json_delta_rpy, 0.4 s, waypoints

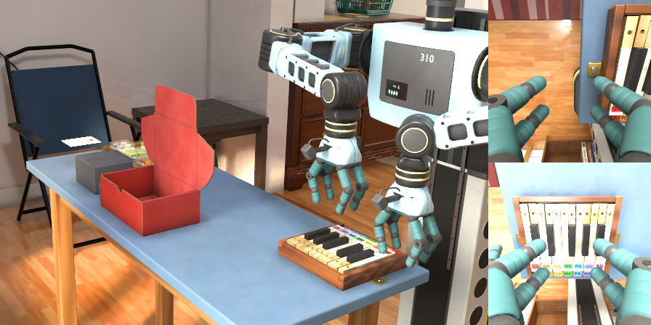R 432 90 137, -1 0 -100, 0 -100 0, 48, tips 19 -32 131, 19 32 131, -19 32 131, -19 -32 131. L 402 244 80, 0 0 -100, -2 -100 0, 49, tips 19 32 131, 19 -33 131, -19 -32 131, -19 32 131. Base. Camera 1307 938 595, -58 -76 -31, -80 60 3

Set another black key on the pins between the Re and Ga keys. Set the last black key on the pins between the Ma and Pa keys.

{"right": {"position": {"x": -0.9, "y": -0.3, "z": -0.2}, "thumb": {"thumb_x": 0.0, "thumb_y": 0.1, "thumb_z": -0.1}, "index": {"index_x": 0.0, "index_y": 0.1, "index_z": -0.1}, "middle": {"middle_x": 0.0, "middle_y": 0.1, "middle_z": -0.1}, "ring": {"ring_x": 0.0, "ring_y": -0.1, "ring_z": -0.1}}, "left": {"position": {"x": -18.6, "y": 27.0, "z": 58.9}, "rotation": {"roll": 0.1, "pitch": 0.1, "yaw": 0.0}, "grip": 0.44, "thumb": {"thumb_x": 0.0, "thumb_y": -0.2, "thumb_z": -0.2}, "index": {"index_x": 0.0, "index_y": -0.1, "index_z": -0.1}, "middle": {"middle_x": 0.0, "middle_y": -0.1, "middle_z": -0.1}, "ring": {"ring_x": 0.0, "ring_y": -0.3, "ring_z": -0.2}}, "base": {"forward": -0.1, "left": -0.5, "turn_left": 0.0}}
